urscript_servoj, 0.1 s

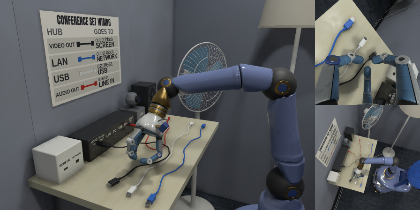R joints -23 5 -9 95 38 64 -14, 482 244 71, 17 60 -78, 93 15 32, 22, tips 0 -19 132, 17 10 133, -17 10 133. Torso joints 219. Base. Camera 156 792 441, 40 -87 -30, -91 -42 0
servoj([-0.3963, 0.0900, -0.1646, 1.6656, 0.6629, 1.1169, -0.2466])
rq_move(215)
set_thumb([0.000, -0.019, 0.132])
set_index([0.017, 0.010, 0.133])
set_middle([-0.017, 0.010, 0.133])
set_torso([0.219])
set_base([0.000, 0.000, 0.0000])

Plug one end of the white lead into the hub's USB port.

servoj([-0.4047, 0.1399, -0.1456, 1.6333, 0.6326, 1.1839, -0.3305])
set_index([0.017, 0.010, 0.132])
set_middle([-0.017, 0.009, 0.133])
